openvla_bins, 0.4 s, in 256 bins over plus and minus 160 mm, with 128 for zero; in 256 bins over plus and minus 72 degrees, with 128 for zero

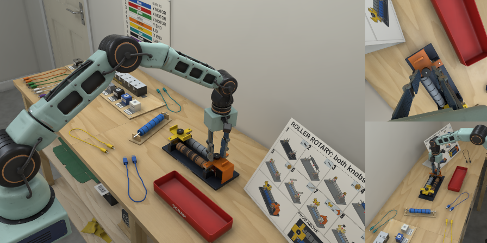R 121 113 1249, -2 83 56, -91 22 -35, 37. Base. Camera 888, 2 -83 -56

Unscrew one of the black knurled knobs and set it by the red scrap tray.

128 128 128 126 199 176 69 128 128 128
